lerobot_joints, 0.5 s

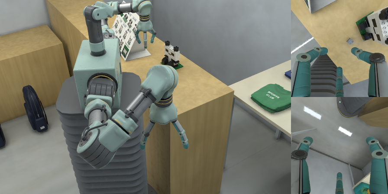R joints 169 81 -131 117 -136 164 118, 277 -442 1291, 0 0 -100, 89 46 0, 142, tips 0 -82 147, 71 41 147, -71 41 147. L joints 76 109 -63 123 -122 124 2, 224 525 1156, -1 1 -100, 88 48 0, 69, tips 0 43 147, 37 -21 146, -37 -21 147. Torso joints 482. Base. Camera 240 -1233 2048, -2 80 -59, 100 -2 -5
{"right_j1.pos": 169.4, "right_j2.pos": 80.7, "right_j3.pos": -130.7, "right_j4.pos": 117.2, "right_j5.pos": -135.6, "right_j6.pos": 164.0, "right_j7.pos": 117.6, "right_grip.pos": 100, "right_thumb_x.pos": 0.0, "right_thumb_y.pos": -81.8, "right_thumb_z.pos": 146.7, "right_index_x.pos": 70.7, "right_index_y.pos": 40.8, "right_index_z.pos": 146.7, "right_middle_x.pos": -70.7, "right_middle_y.pos": 40.8, "right_middle_z.pos": 146.7, "left_j1.pos": 75.9, "left_j2.pos": 108.8, "left_j3.pos": -62.8, "left_j4.pos": 122.9, "left_j5.pos": -122.1, "left_j6.pos": 123.8, "left_j7.pos": 1.6, "left_grip.pos": 49, "left_thumb_x.pos": 0.0, "left_thumb_y.pos": 42.8, "left_thumb_z.pos": 146.7, "left_index_x.pos": 36.9, "left_index_y.pos": -21.4, "left_index_z.pos": 146.3, "left_middle_x.pos": -36.7, "left_middle_y.pos": -21.2, "left_middle_z.pos": 146.7, "t1.pos": 482.0, "forward.pos": 0.0, "left.pos": 0.0, "turn_left.pos": 0.0}

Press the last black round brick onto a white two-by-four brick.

{"right_j1.pos": 169.3, "right_j2.pos": 80.7, "right_j3.pos": -130.6, "right_j4.pos": 117.1, "right_j5.pos": -135.5, "right_j6.pos": 163.9, "right_j7.pos": 117.7, "right_grip.pos": 100, "right_thumb_x.pos": 0.0, "right_thumb_y.pos": -81.8, "right_thumb_z.pos": 146.7, "right_index_x.pos": 70.7, "right_index_y.pos": 40.8, "right_index_z.pos": 146.8, "right_middle_x.pos": -70.7, "right_middle_y.pos": 40.8, "right_middle_z.pos": 146.8, "left_j1.pos": 77.4, "left_j2.pos": 112.1, "left_j3.pos": -66.0, "left_j4.pos": 125.6, "left_j5.pos": -120.7, "left_j6.pos": 121.3, "left_j7.pos": 2.1, "left_grip.pos": 49, "left_thumb_x.pos": 0.0, "left_thumb_y.pos": 42.9, "left_thumb_z.pos": 146.7, "left_index_x.pos": 37.4, "left_index_y.pos": -21.4, "left_index_z.pos": 146.2, "left_middle_x.pos": -36.8, "left_middle_y.pos": -21.2, "left_middle_z.pos": 146.7, "t1.pos": 482.0, "forward.pos": -0.1, "left.pos": 0.1, "turn_left.pos": 0.0}
